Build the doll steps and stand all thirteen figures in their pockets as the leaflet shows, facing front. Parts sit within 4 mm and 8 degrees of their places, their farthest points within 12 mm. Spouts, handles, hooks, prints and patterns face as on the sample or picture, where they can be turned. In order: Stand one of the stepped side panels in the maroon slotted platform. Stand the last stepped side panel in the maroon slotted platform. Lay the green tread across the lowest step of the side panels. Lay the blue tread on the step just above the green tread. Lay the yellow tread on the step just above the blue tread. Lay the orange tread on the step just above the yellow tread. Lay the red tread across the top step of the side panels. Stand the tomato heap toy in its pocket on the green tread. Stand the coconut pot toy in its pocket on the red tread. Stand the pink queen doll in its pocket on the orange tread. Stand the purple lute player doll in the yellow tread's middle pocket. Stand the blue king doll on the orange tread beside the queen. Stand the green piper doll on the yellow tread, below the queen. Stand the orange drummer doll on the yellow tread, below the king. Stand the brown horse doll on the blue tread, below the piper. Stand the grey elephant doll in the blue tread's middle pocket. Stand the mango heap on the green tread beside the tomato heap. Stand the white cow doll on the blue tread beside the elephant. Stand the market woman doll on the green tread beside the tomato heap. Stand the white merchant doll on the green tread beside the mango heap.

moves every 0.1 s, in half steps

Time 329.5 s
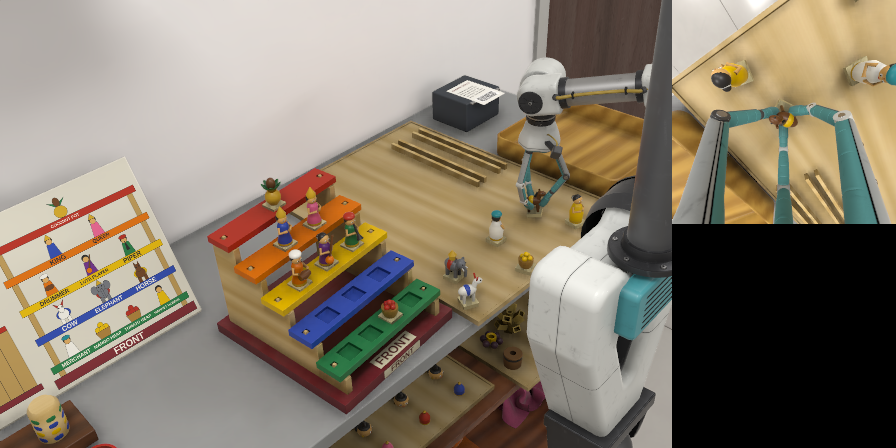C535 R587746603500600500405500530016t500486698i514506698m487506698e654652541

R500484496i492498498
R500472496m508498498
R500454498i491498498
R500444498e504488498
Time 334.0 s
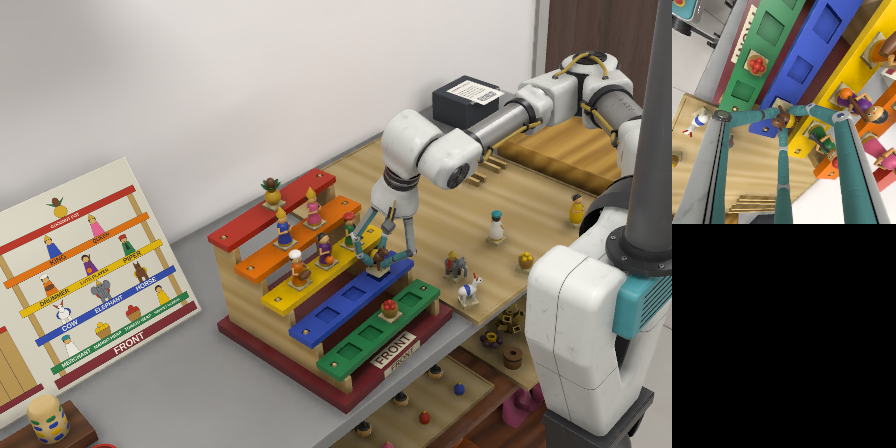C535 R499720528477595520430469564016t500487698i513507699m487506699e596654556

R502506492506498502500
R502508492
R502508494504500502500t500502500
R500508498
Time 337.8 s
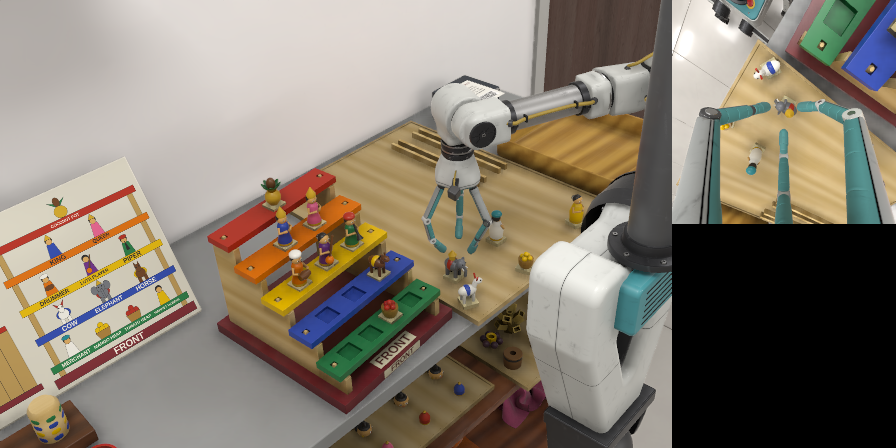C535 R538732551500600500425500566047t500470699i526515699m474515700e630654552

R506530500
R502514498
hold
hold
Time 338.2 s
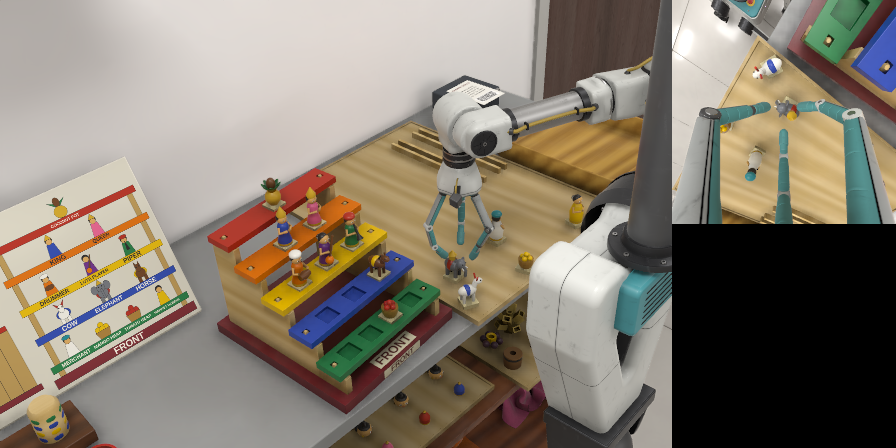C535 R539735551500600500425500566047t500470699i526515699m474515700e630656552

R498498496
hold
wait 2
R500510496
R502522496
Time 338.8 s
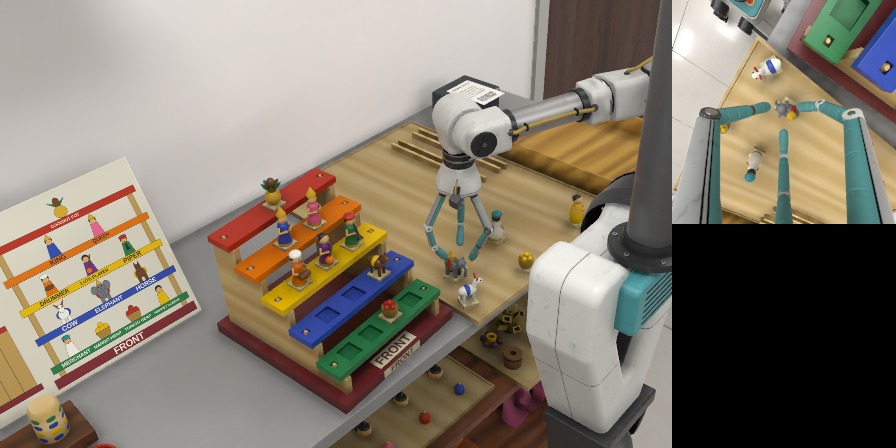C535 R539736551500600500425500566047t500470699i526515699m474515700e630656552

R502536496
R500542496
R500540496
R500532496500500500500
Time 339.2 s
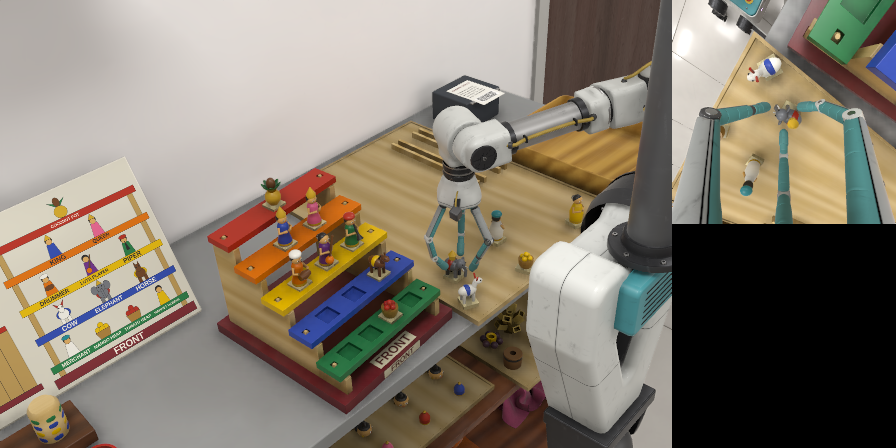C535 R539743551500600500425500566047t500470699i526515699m474515700e630658552

R500518496
hold
hold
Rt500503500i498499500m503499500
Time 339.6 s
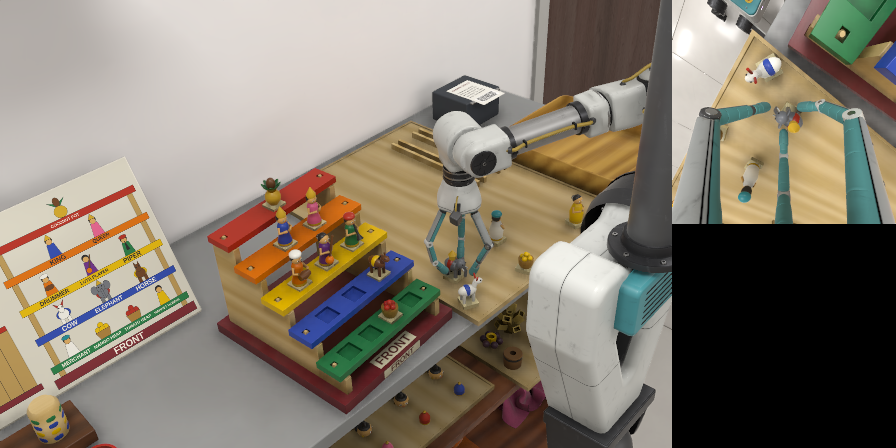C535 R539745550500600500425500566047t500470699i526515699m474515700e629659552

R500498498t500508500i493496500m508496500
Rt500512500i490494500m511494500
Rt500503499i496498499m504498499
Rt500507498i491495497m509495497
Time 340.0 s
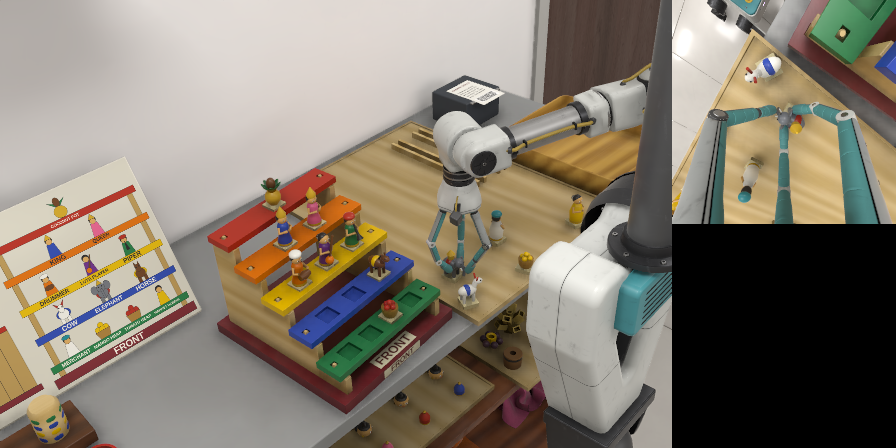C535 R539745551500600500425500566028t500479699i518510699m483510699e630659552

Rt500499500i500501500m501500500
Rt500504500i495498499m505497499
Rt500505499i492496498m509495498
R500496496
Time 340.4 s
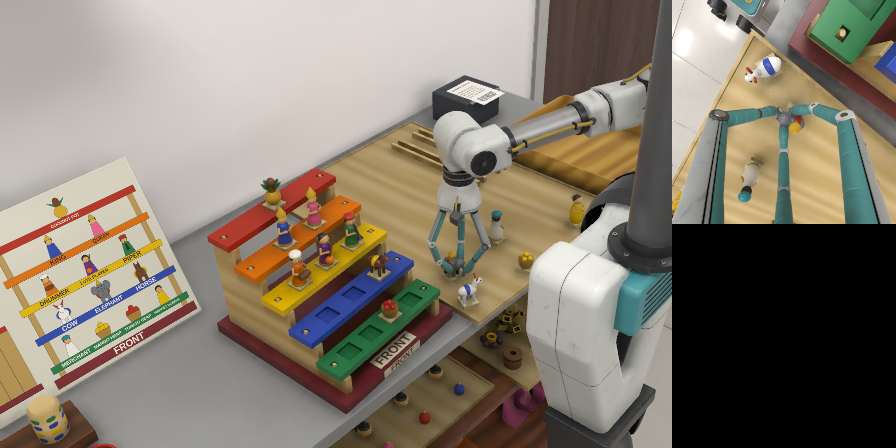C535 R539745551500600500425500566024t500482699i517509699m484508699e630659552

R500486496
R500472496
R500456496m508497498
R500444498
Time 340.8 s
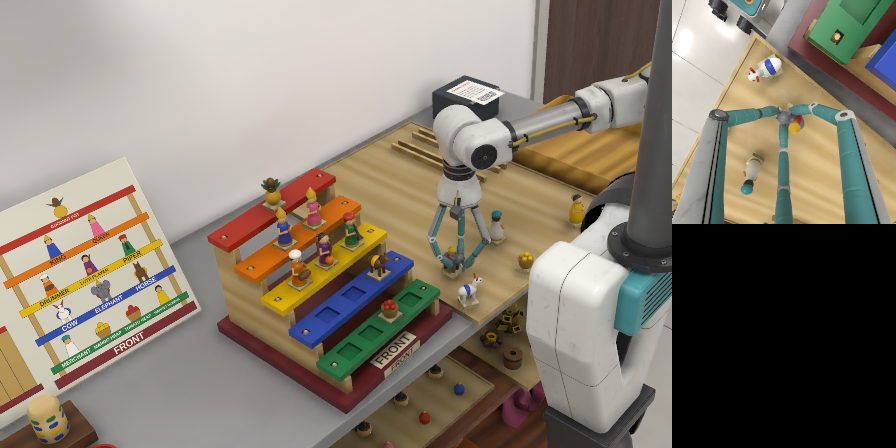C535 R539740550500600500425500566024t500482699i517509699m484508699e630658552

R500448498m508497497
R498456498
R500472496
R498482496
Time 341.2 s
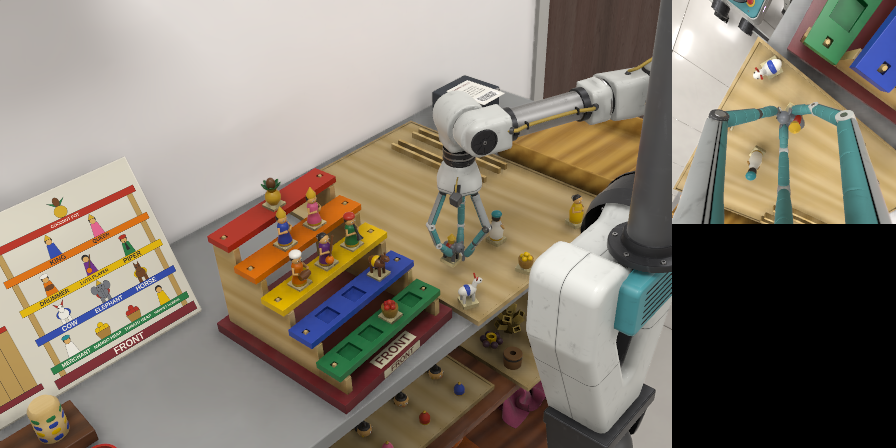C535 R539734550500600500425500566024t500482699i517509699m485508699e630656552

hold
R500494498
hold
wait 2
R500480496
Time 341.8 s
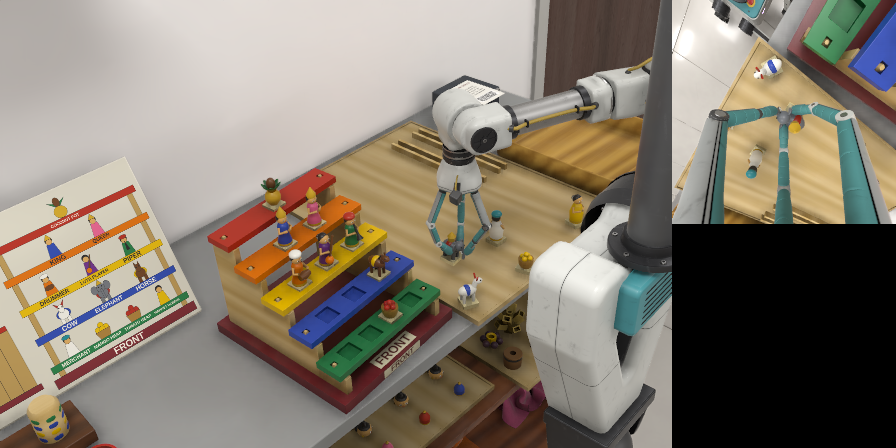C535 R539734551500600500425500566024t500482699i517509699m485508699e630656552

R498460494
R490426490
R480400482498500498500e482462508
R459378467
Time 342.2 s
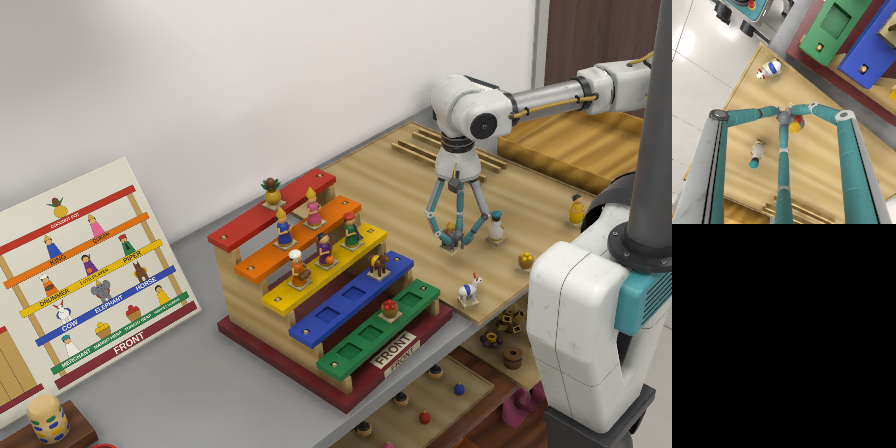C535 R538724550500600500425500566024t500482699i517509699m485508699e629653552

R439372451496500496500
R417384434
R403402424498502496500
R405428424e390464512
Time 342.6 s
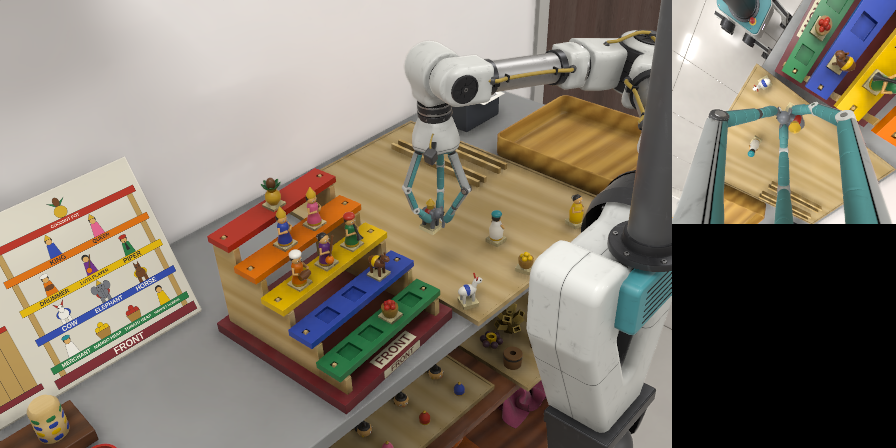C535 R526706541501600498425502566024t500482699i517509699m485508699e614645556

R417448434498502498500
R441468451
R461480465
R465486469i491497498m508498498
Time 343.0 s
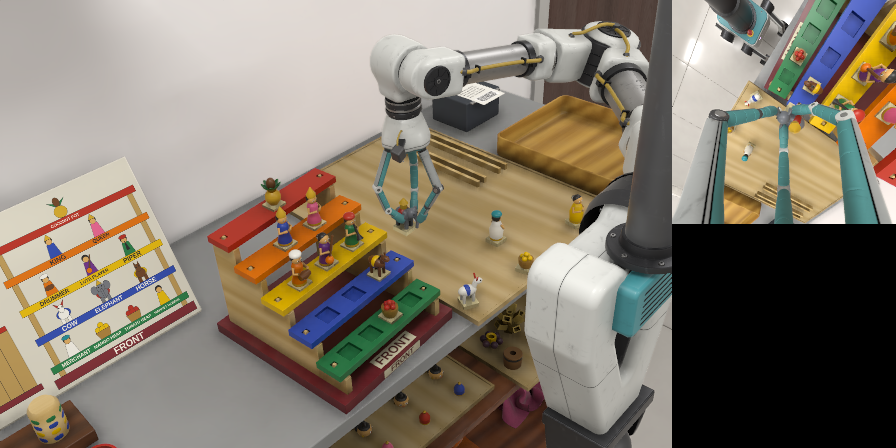C535 R515699532503600497426504567024t500482699i517509699m485508699e600641556

R457490465
R433492447
R409498430498500500500
R396522418498500498500
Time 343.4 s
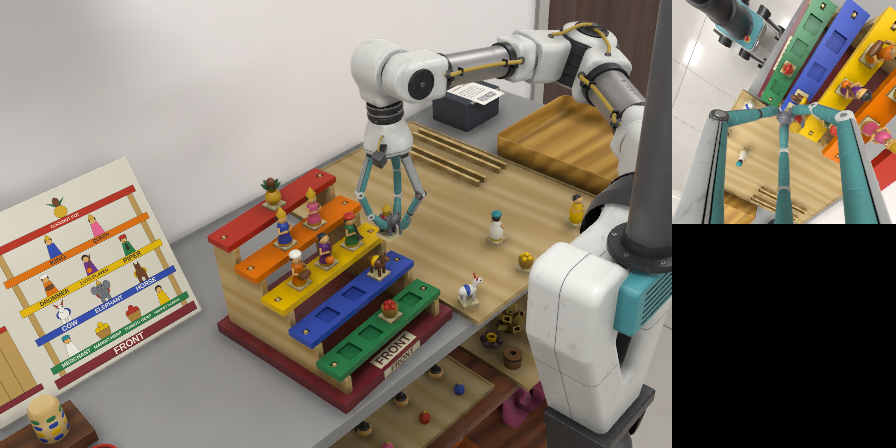C535 R506698526503600497426504567024t500482698i517509699m485509699e589640556

R394550416e384518478
R415578432498502498500e410532480
R443590453
R472578475i491497497
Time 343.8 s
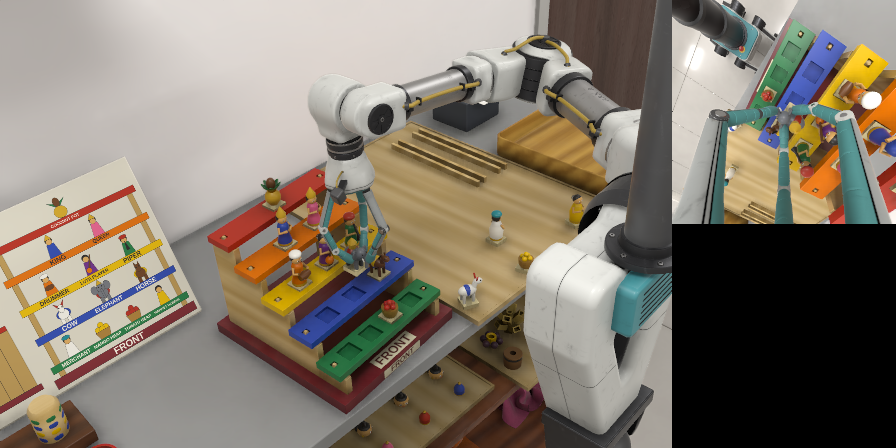C535 R491709514505600496426506567024t500482698i517509699m485509699e572644552

R490556488
R498534496
R500520496m508497497
hold
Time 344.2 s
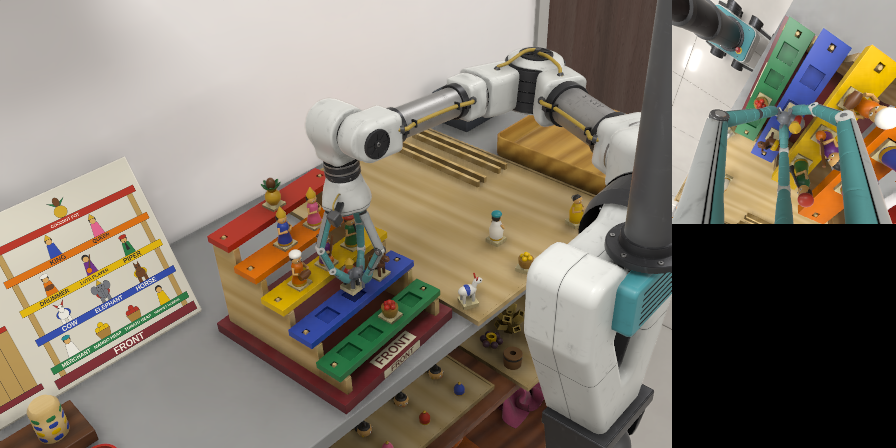C535 R490717513504600495426506567024t500482698i516509699m484509699e571648552

R500504496
R500502496500500500500
hold
hold
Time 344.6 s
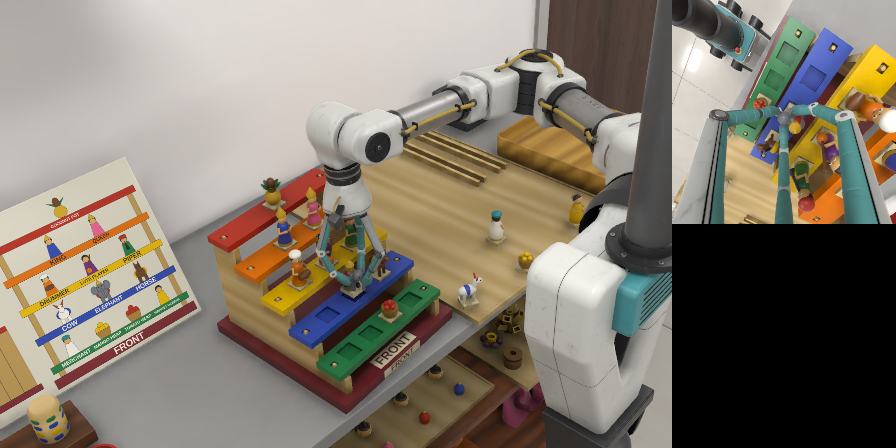C535 R490718513504600495426506567023t500482698i516510699m484509699e571649552

hold
R500498496498498498500
R500498496496498498500
R500500496496498498500
R500502498
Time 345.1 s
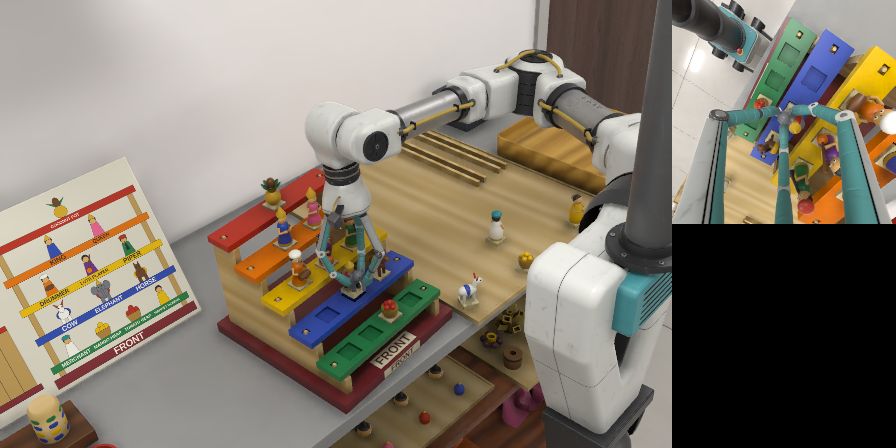C535 R490718513505600494426508567023t500482698i516510699m484509699e571649552

R500504498
R500506496
R500508496
R500510496
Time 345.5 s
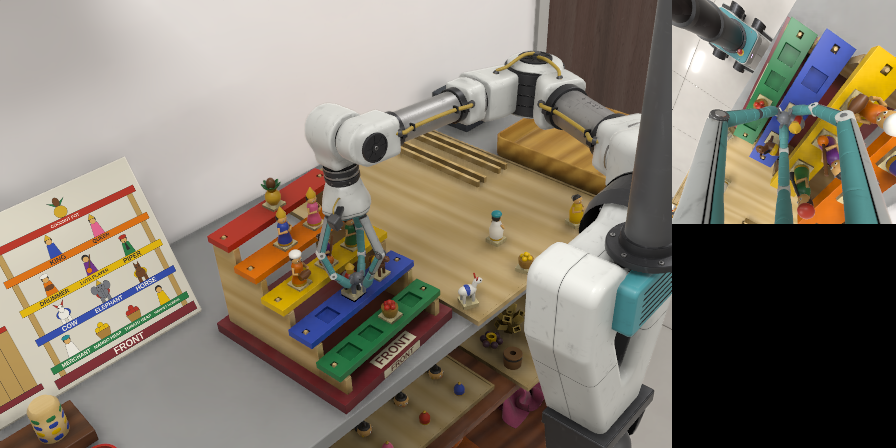C535 R490719513505600493426508566023t500482698i516510699m484509699e571650552

R500508496
R502506498i491496497
hold
hold
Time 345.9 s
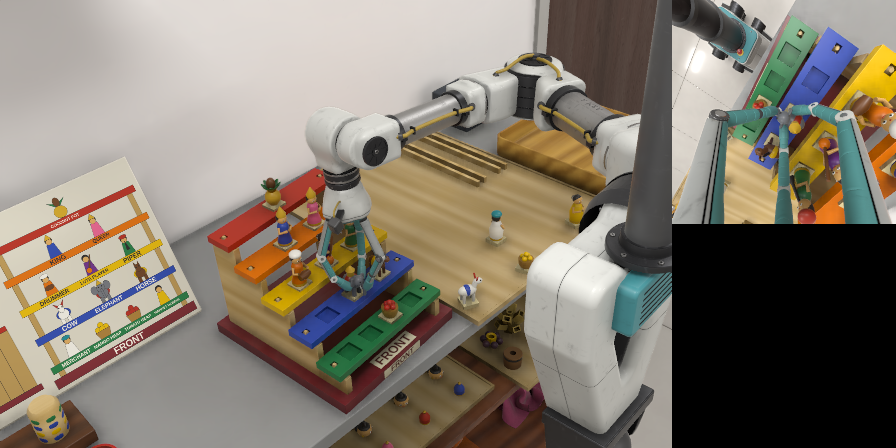C535 R490720513505600493426508566023t500482698i516509699m484509699e571651552

hold
R500498496
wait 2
Rt500501500i495498499m504499499
Rt500499500i500500501m500500501
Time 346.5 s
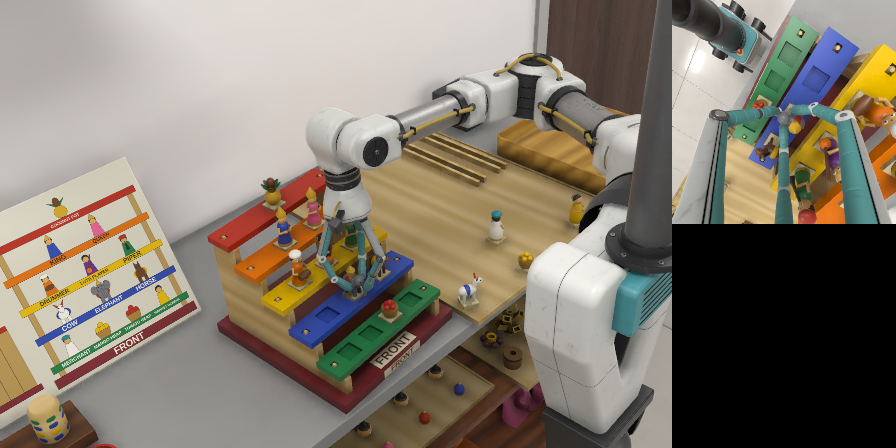C535 R490720513505600493426508566024t500482699i517510699m484509699e571651552

Ri501501500m499500500
Rt500498500i501501500m499501500
Rt500498500i502501499m498501499
Rt500497500i502501500m498502500
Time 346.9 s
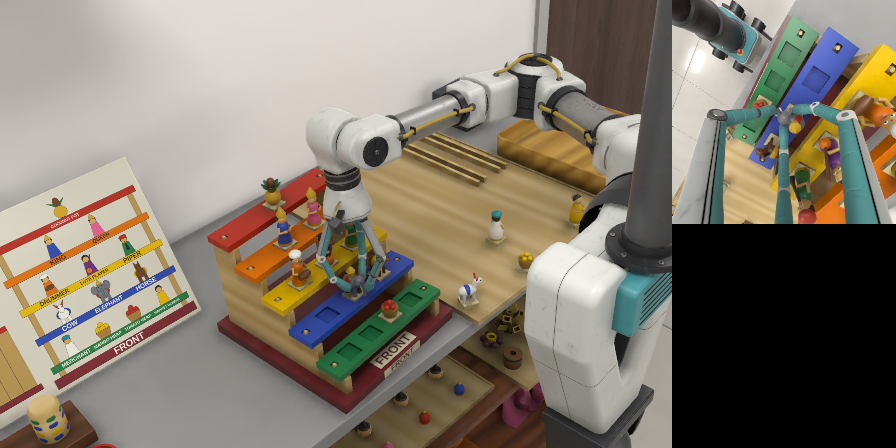C535 R490720513505600493426508566029t500480699i519511699m482510699e571651552

Rt500492500i507504500m493504500
Rm493504500
Rt500495501m495503500
Rt500498501
R500488498
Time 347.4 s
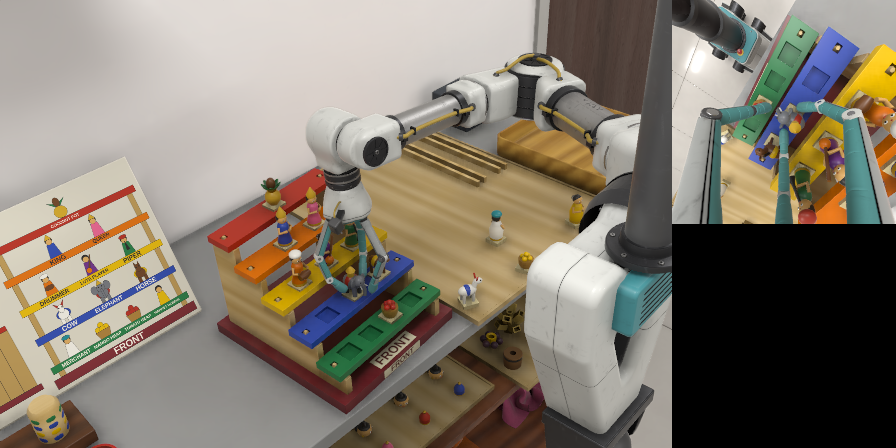C535 R490720513505600493426508566045t500471699i525515699m475515699e571651552

R500468496
R508440502500498500500
R524412508502496502500
R558414525502494502500t500502500i498499500m502499500
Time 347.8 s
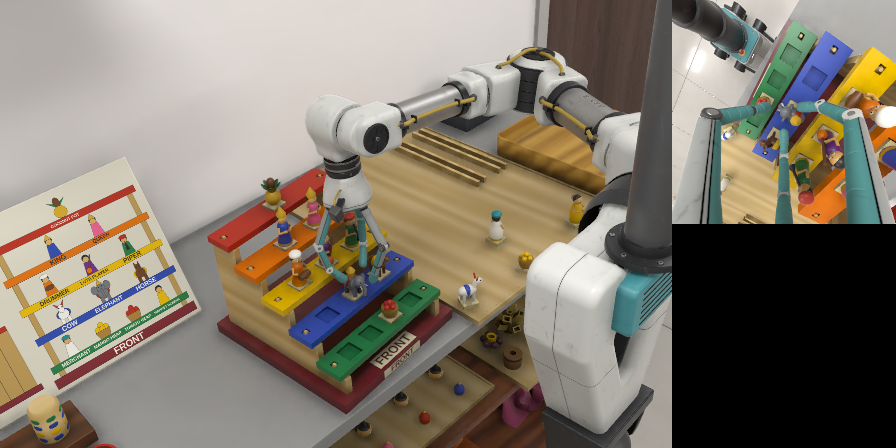C535 R491713514505600493425508566045t500471700i525515699m475515699e572647552

R597440544504494502500t500507498i492495498m508496498e606468524
R627480560504494502500t500502500i498499500m502499500
R643512569502494502500t500498501i502501501m498501501
R645534571502494502500t500497501
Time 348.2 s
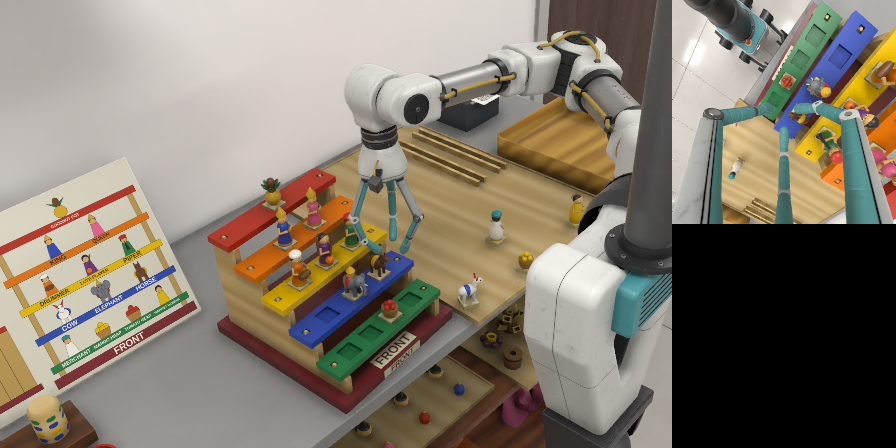C535 R508707523503600495423505563039t500474699i522513699m478513699e592644556

R643546569502494502500
R643554567504494500500
R641556567504494500500
R641556567504494500500
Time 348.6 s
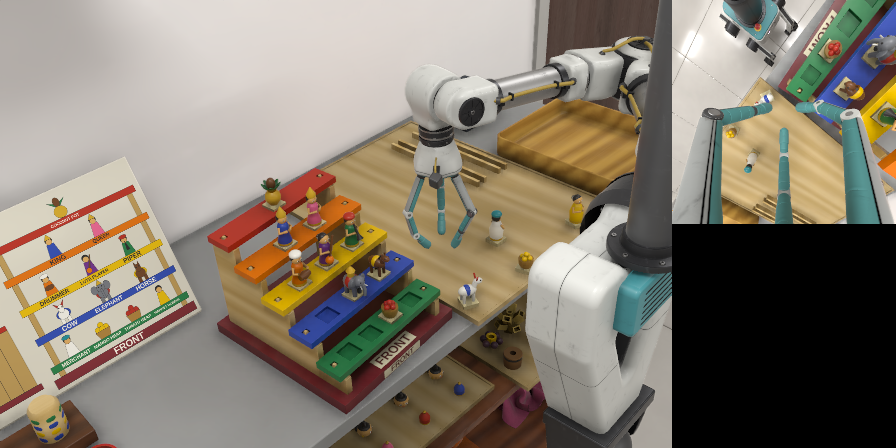C535 R531715535502600497421503561042t500473700i524514700m476514700e619649555

R641556567
R641558567502496502500
R639562565502494502500
R633566562504494502500
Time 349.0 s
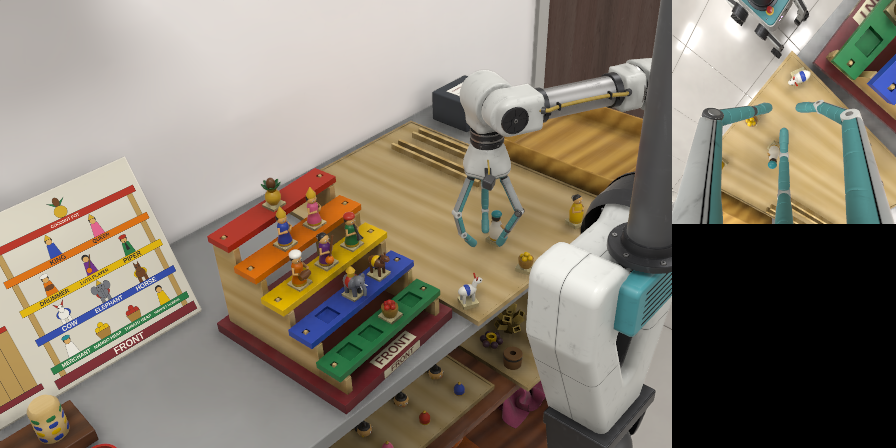C535 R554725546501600498419502559042t500473700i524514700m476514700e645652546

R623570558504494500500
R597566546504496500500
R565560529504496500500
R536544515
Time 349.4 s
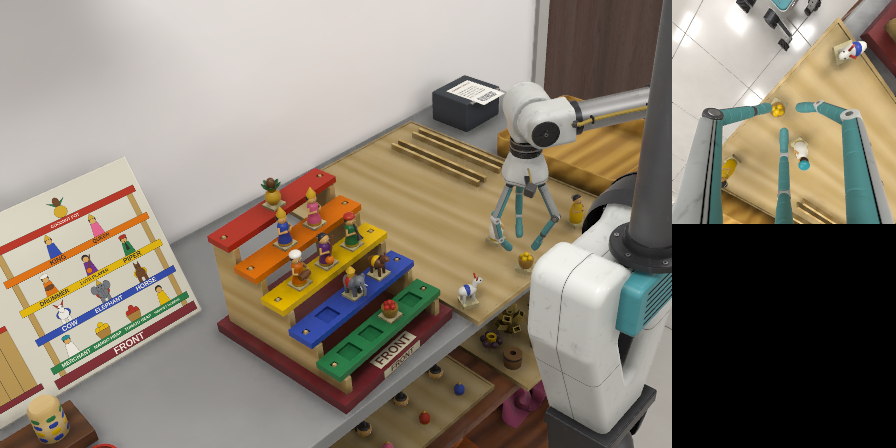C535 R571736555500600499417500556042t500473700i524514700m476514700e660651537

R516526506
R506512500
hold
R500500498
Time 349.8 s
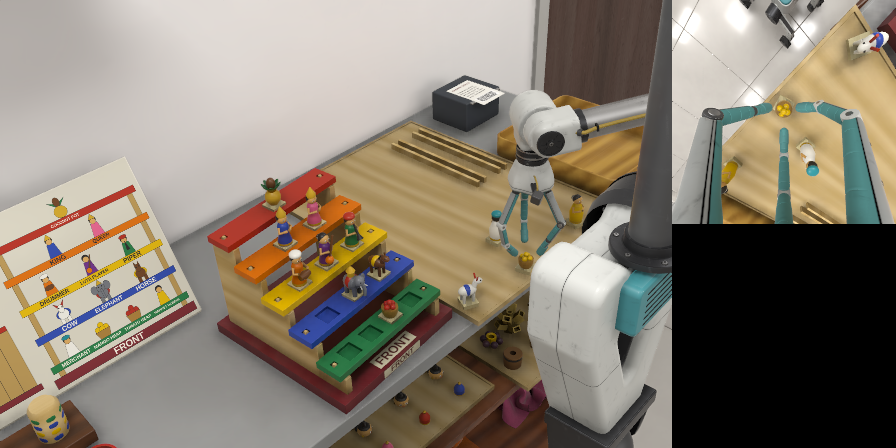C535 R573740556500600500417500556042t500473700i524514700m476514700e661652536

hold
hold
R500498496
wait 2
R500512496
R500528494
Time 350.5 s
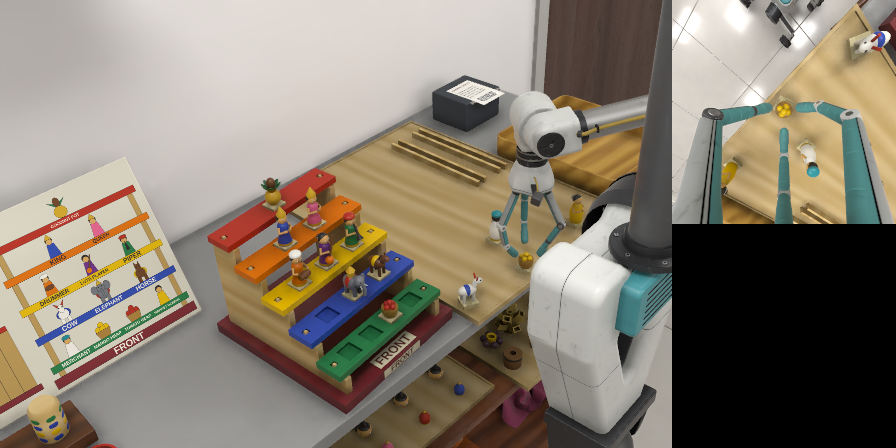C535 R573741556500600500417500556042t500473700i524514700m476514700e661652536

R500538494
R500536496
R500524496
hold
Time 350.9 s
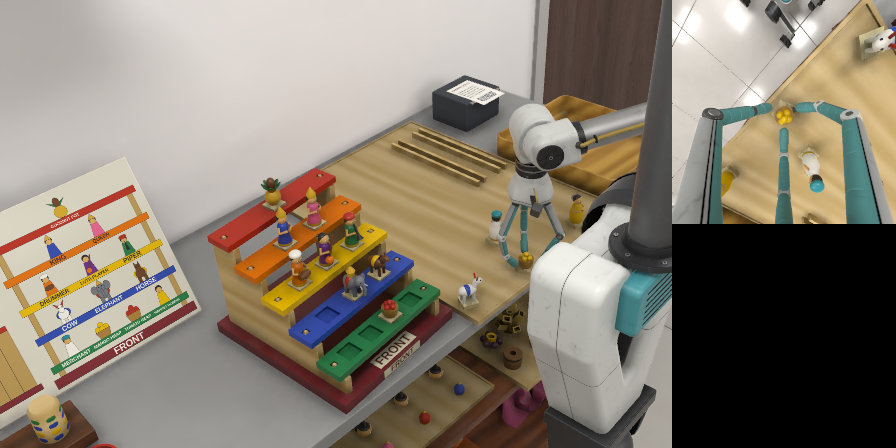C535 R573747556500600500417500556042t500473700i524514700m476514700e660653536

hold
Rt500503500i497498500m503498500
Rt500509500i492496500m507496500
Rt500502499i497499499m502499499
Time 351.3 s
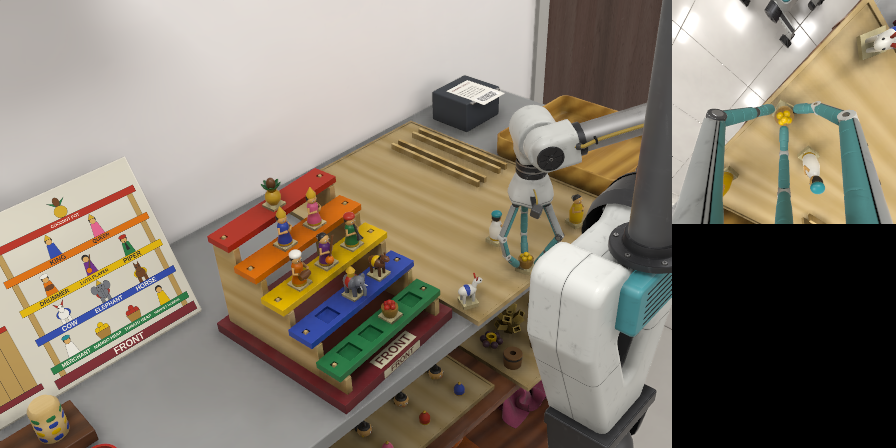C535 R573747555500600500417500556031t500479700i519511700m481511700e660653536

Rt500506499i492495498m508495498
Rt500505500i496497500m504498500
Rt500499501i501501501m498501501
Rt500502499i496498499m503498499
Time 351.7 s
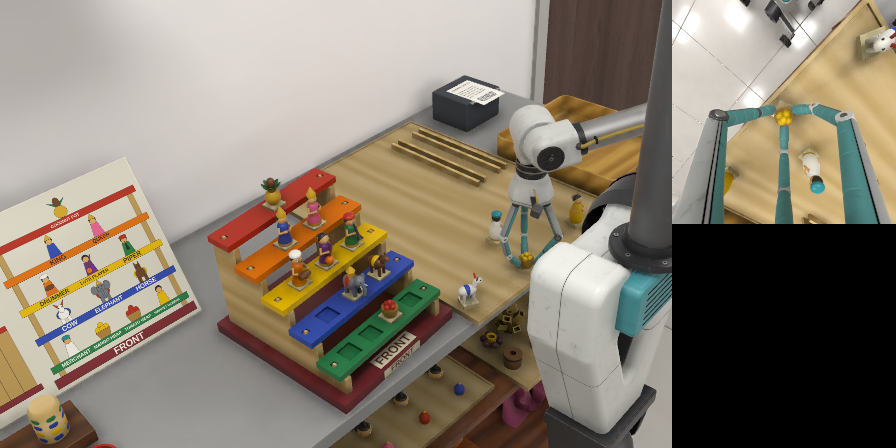C535 R573747555500600500417500556029t500479700i518511700m481511700e660653536

Rt500505498i492495497m508495497
R500496498
R500486496t500506498i492495497m509495497
R500472496m508495498
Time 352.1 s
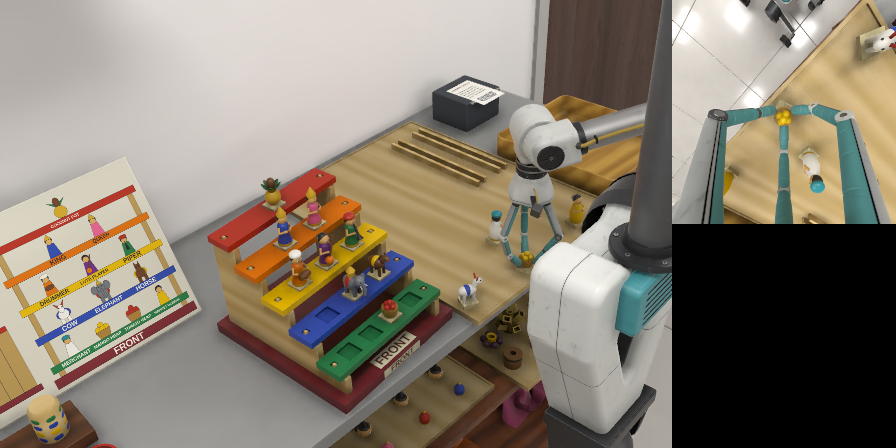C535 R573746555500600500417500556026t500480699i516509699m483510699e660653536

R498454496
R500444498
R500448498
R500458498
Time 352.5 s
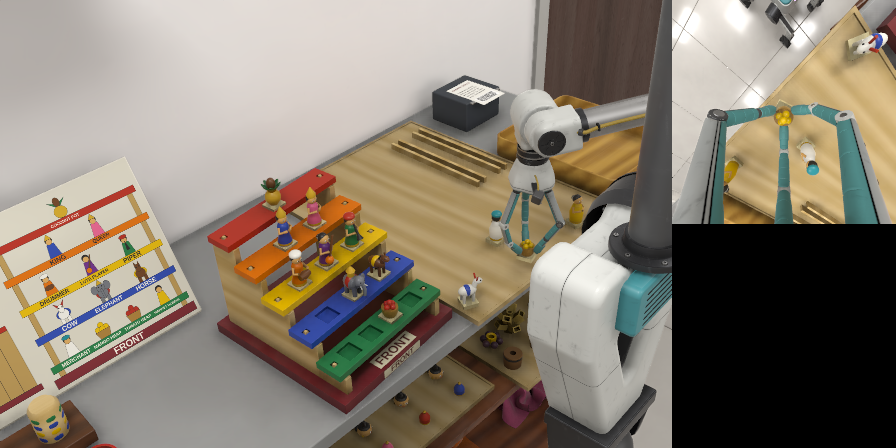C535 R573739556500600500417500556026t500480699i516509699m483510699e662651535

R498472496
R498482498
R500490496
R500494496
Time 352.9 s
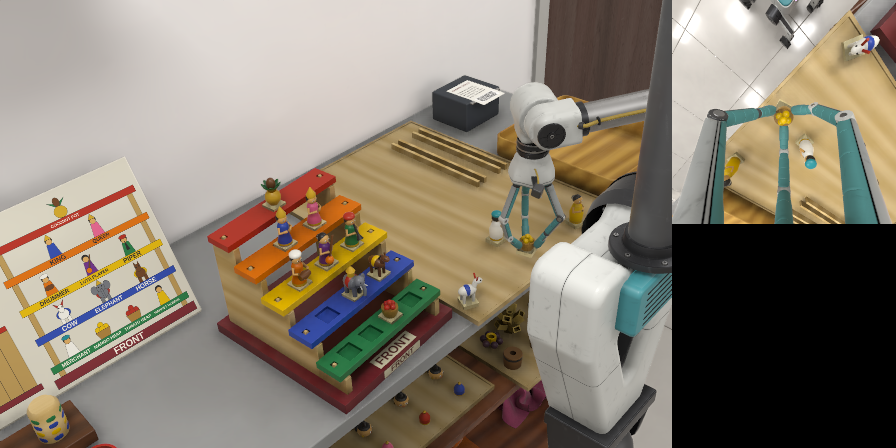C535 R573736556500600500417500556026t500480699i516509699m483510699e662651535

hold
hold
R496482494
R486468490500502500500
R462450473500504500500
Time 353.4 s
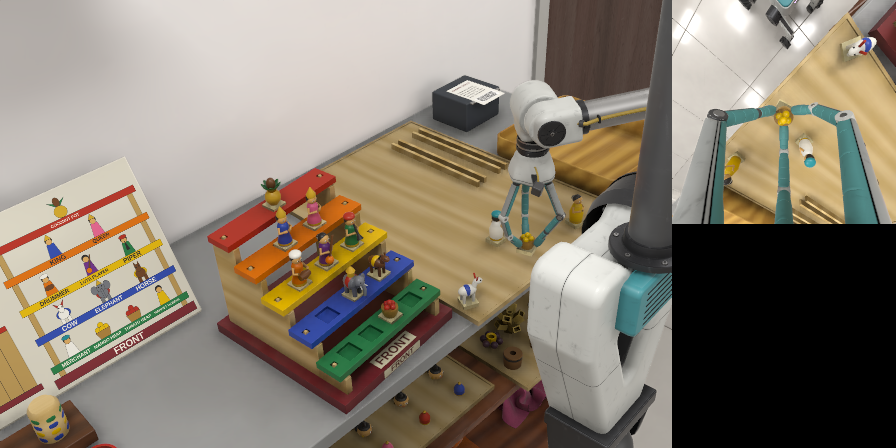C535 R573734555500600500417500556026t500480699i516509699m483510699e662651535

R437440453500506500500i492497498e459498533
R405438432500506500500e429498551
R384444416500506500500e403498562
R370452406502506500500e381502568
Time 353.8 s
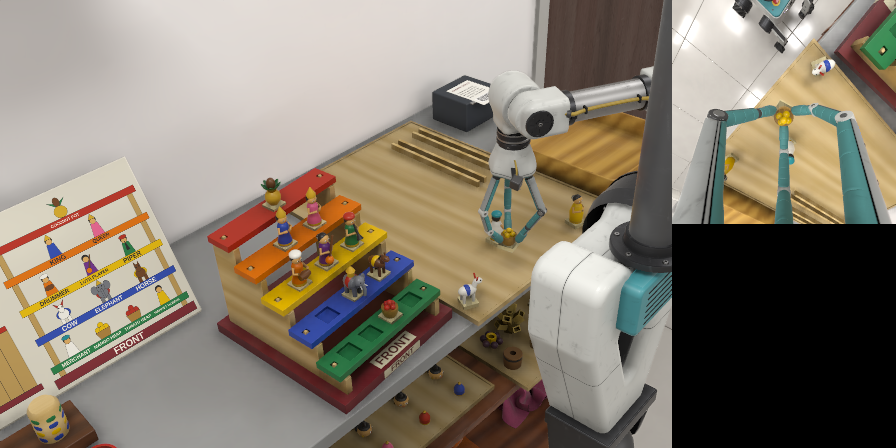C535 R560725546500600500419500559026t500481699i516510699m482510699e651651543

R366460401e363502565
R364466399500506500500e347502559
R362470399500506500500e341500551
R362474399500506500500e331496539
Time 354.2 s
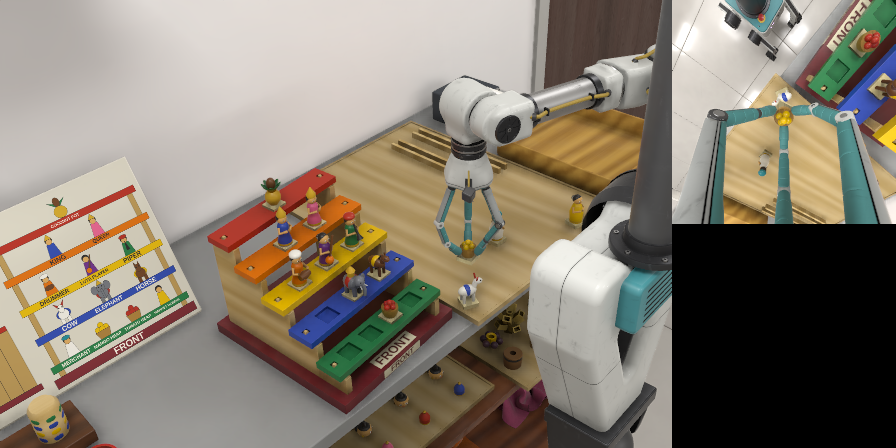C535 R538720531500600501421500561026t500481699i516510699m482510699e626651553

R362474399500506502500e330492525
R362478399500506502500e332492513
R362484399500506502500t500505499i492495497m509495497
R364500399500508502500
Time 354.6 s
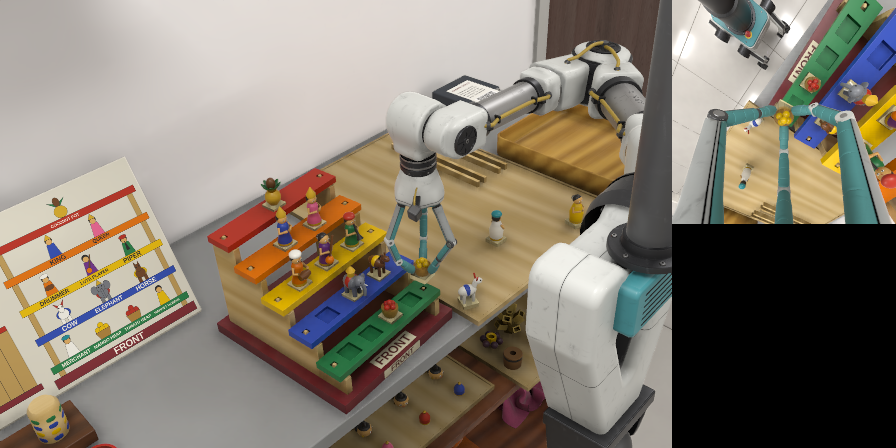C535 R515716515500600501423499564026t500480699i516510699m483510699e596650557

R368518404500508502500
R390546418500508502500
R417566436500506502500
R451566459500506502500
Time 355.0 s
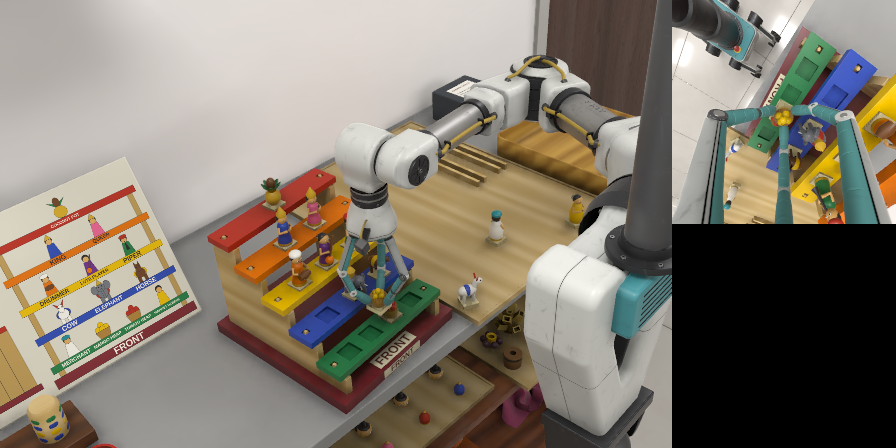C535 R496722502500600501426499567026t500480699i516509699m483510699e572653552

R476552478
R492532490
R498520496
hold
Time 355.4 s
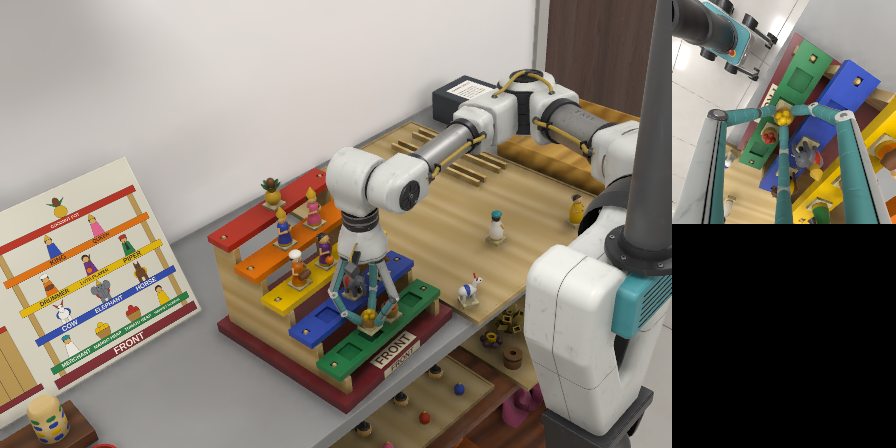C535 R493729500500600501427499569026t500480699i516509699m483510699e569658551

R500506498
hold
hold
hold
R498502498
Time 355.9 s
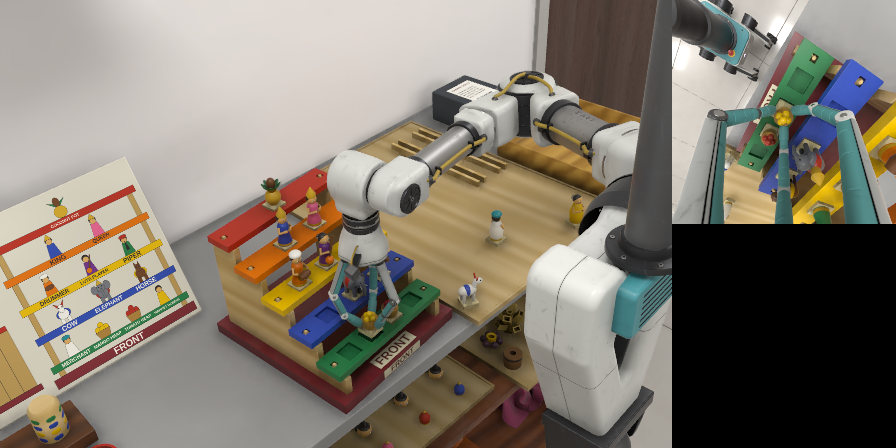C535 R493730500499600501427499569026t500480699i516509699m483510699e569659551

R498506498502500498500
R498508498
R498508496
R500508496
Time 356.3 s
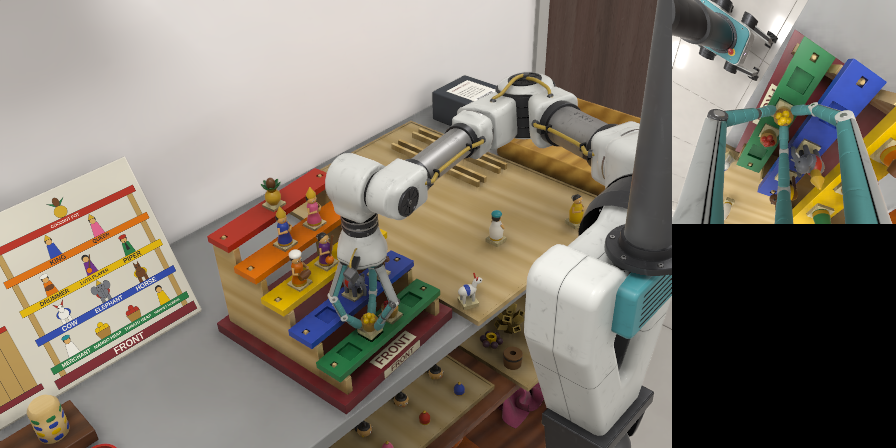C535 R493732500500600502427499569026t500480699i516509699m483510699e568659550

R500510496
R500508498
R500506498
hold
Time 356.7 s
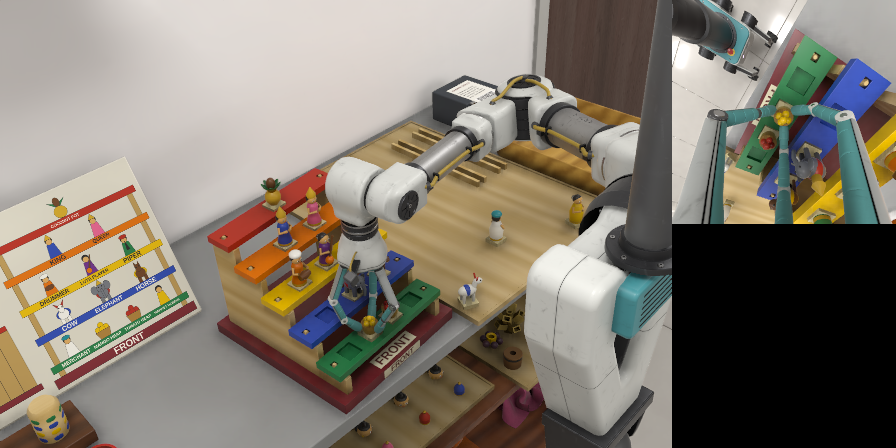C535 R493733500500600502427499569026t500480699i516509699m483510699e568660550

hold
hold
Rt500504500i494497499m507496498
Rt500501500i498499500m502499500
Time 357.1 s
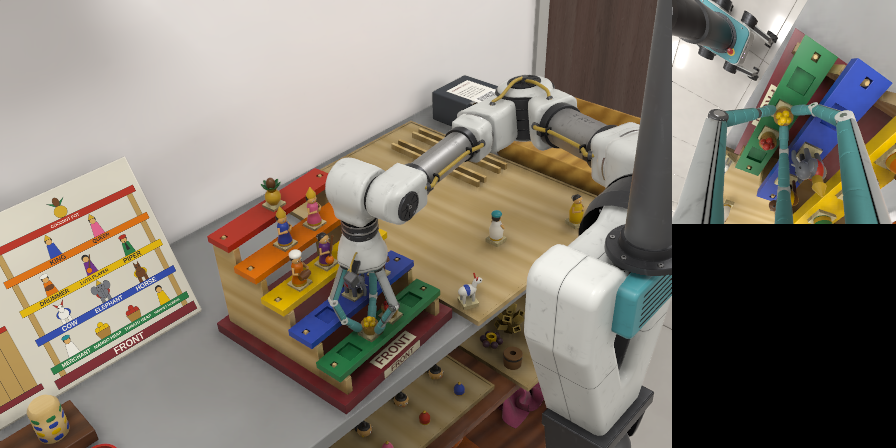C535 R493733500500600502427499569027t500480699i516509699m483510699e568660550

Rt500499500i501500500m499500500
Ri501501500m499501500
Rt500498499i501501499m499501499
Rt500498500i502501500m498501500
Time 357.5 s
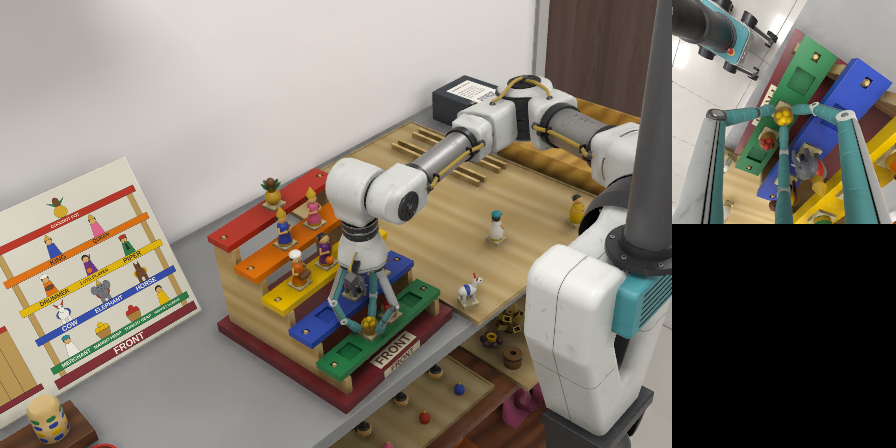C535 R493733500500600502427499569031t500478699i518510699m481511699e568660550

Rt500497500i503502500m497501500
Ri504502500m497502500
Rt500498500
Ri502501500m499501500
R500496496
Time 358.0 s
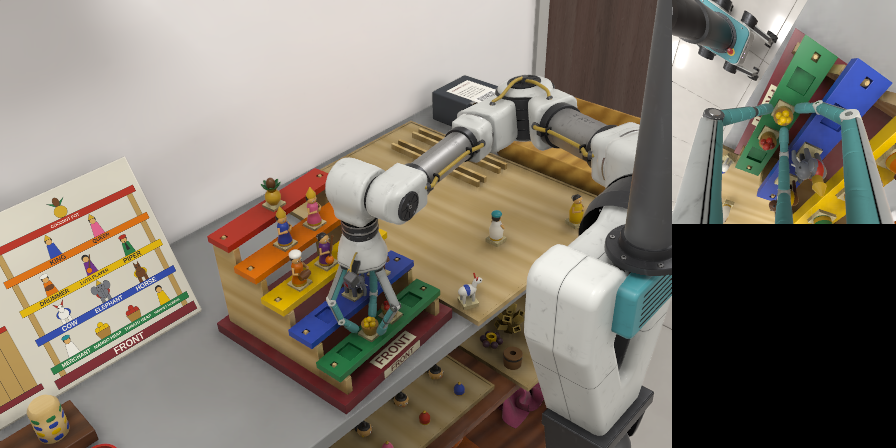C535 R493733500500600502427499569038t500475699i522513699m478513699e568660550

R500480496t500499500e502480502
R502456498500496500500e506472504
R508424502500482500500e516452510
R522400512498462500500t500496500i503502500m497502500
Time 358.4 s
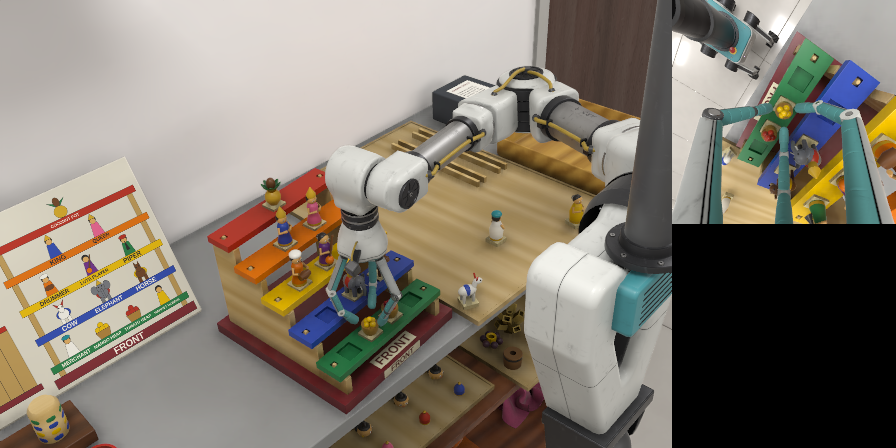C535 R494726500500600502424499565039t500474699i522513699m478513699e568656551

R549400531498444500500t500492500i507504500m493504500
R577416547498432498500
R601450564500434498500
R607480568500440498500
